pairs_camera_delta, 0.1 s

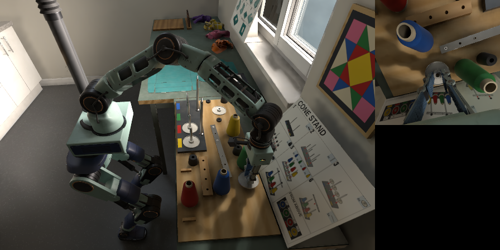R 229 187 772, 3 74 67, -6 -67 74, 22. Base. Camera 727, -3 -74 -67

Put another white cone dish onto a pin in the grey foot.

position x=-2 y=-36 z=-33 rotation rx=+0.0 ry=-0.1 rz=+0.1 grip=-10 | base forward=+0 left=+0 turn_left=+0.0
